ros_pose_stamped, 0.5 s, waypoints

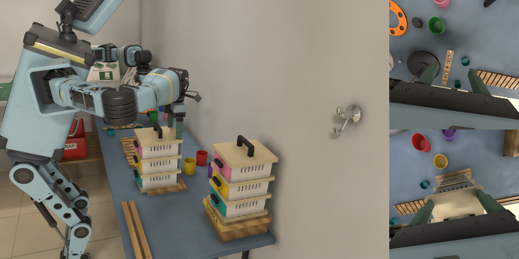R 445 -339 226, 0 0 -100, 1 -100 0, 102. L 435 212 189, 0 0 -100, 1 -100 0, 70. Base. Camera 96 -1440 738, 34 85 -40, 94 -34 6
right_pose: {position: {x: 0.4449, y: -0.3388, z: 0.2264}, orientation: {x: 1.000, y: 0.003, z: -0.001, w: 0.001}}
right_gripper: {position: 0.1020}
left_pose: {position: {x: 0.4345, y: 0.2124, z: 0.1890}, orientation: {x: 1.000, y: 0.003, z: -0.001, w: 0.002}}
left_gripper: {position: 0.0700}
base: {forward: 0.0000, left: 0.0000, turn_left: 0.000}

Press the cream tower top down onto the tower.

right_pose: {position: {x: 0.4234, y: -0.3905, z: 0.2581}, orientation: {x: 1.000, y: 0.003, z: -0.003, w: 0.000}}
left_pose: {position: {x: 0.4358, y: 0.2117, z: 0.1905}, orientation: {x: 1.000, y: 0.003, z: -0.001, w: 0.002}}
base: {forward: 0.0000, left: -0.0001, turn_left: 0.000}
